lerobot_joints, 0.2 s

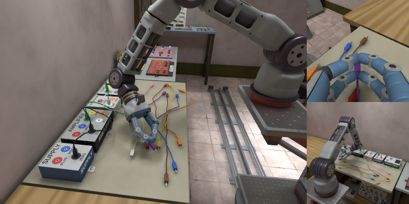R joints -8 58 92 47 73 -63, 722 246 66, -52 63 -58, 77 64 -1, 0, tips 18 -2 145, 18 6 146, -18 7 146, -18 -9 147. Torso joints 467. Base. Camera 659 776 514, 9 -86 -49, -99 -11 2
{"j1.pos": -8.5, "j2.pos": 58.2, "j3.pos": 91.5, "j4.pos": 46.6, "j5.pos": 73.3, "j6.pos": -62.6, "grip.pos": 0, "thumb_x.pos": 18.4, "thumb_y.pos": -2.4, "thumb_z.pos": 145.5, "index_x.pos": 18.4, "index_y.pos": 6.4, "index_z.pos": 145.6, "middle_x.pos": -18.4, "middle_y.pos": 6.8, "middle_z.pos": 146.1, "ring_x.pos": -18.4, "ring_y.pos": -9.0, "ring_z.pos": 146.9, "t1.pos": 466.8, "forward.pos": 0.0, "left.pos": 0.0, "turn_left.pos": 0.0}

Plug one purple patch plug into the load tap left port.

{"j1.pos": -6.1, "j2.pos": 52.9, "j3.pos": 93.6, "j4.pos": 41.9, "j5.pos": 72.4, "j6.pos": -58.1, "grip.pos": 0, "thumb_x.pos": 18.4, "thumb_y.pos": 29.5, "thumb_z.pos": 121.2, "index_x.pos": 18.4, "index_y.pos": -37.3, "index_z.pos": 108.9, "middle_x.pos": -18.4, "middle_y.pos": -38.1, "middle_z.pos": 108.2, "ring_x.pos": -18.4, "ring_y.pos": 38.4, "ring_z.pos": 107.2, "t1.pos": 466.8, "forward.pos": 0.0, "left.pos": -0.1, "turn_left.pos": 0.0}
